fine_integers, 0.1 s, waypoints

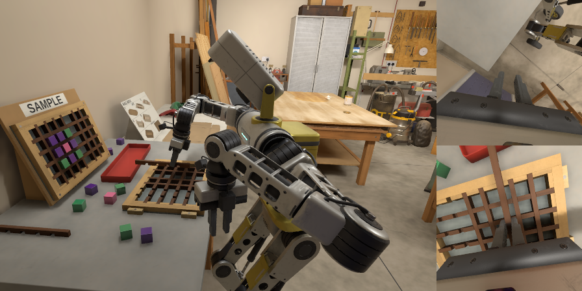R 357 -193 73, 25 -6 -97, -25 -97 0, 11. L 249 329 132, 0 0 -100, -98 -22 0, 23. Base. Camera 349 851 536, -16 -92 -35, -99 16 3
35677,-19253,7261,30602,-3860,3937,1105,24950,32931,13152,24517,-19571,20,2301,0,0,0

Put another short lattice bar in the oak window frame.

33500,-8009,6269,31444,-3884,4242,5,24874,32918,13132,24509,-19564,133,2301,-2,-1,-2
